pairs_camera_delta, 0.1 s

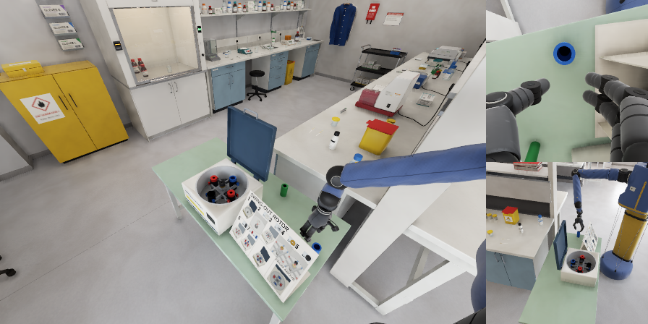R 340 341 930, -1 77 64, -89 29 -36, 52, tips 0 -38 177, 15 37 178, -15 37 178. Base. Head -11 40. Camera 1024, 0 -76 -65

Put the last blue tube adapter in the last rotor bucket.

position x=+18 y=+28 z=-12 rotation rx=+0.0 ry=-0.1 rz=-1.1 grip=+1 thumb thumb_x=+0 thumb_y=+0 thumb_z=+0 index index_x=+0 index_y=+0 index_z=+0 middle middle_x=+0 middle_y=+0 middle_z=+0 | base forward=+0 left=+0 turn_left=+0.0 | head pan=+0.1 tilt=+0.0
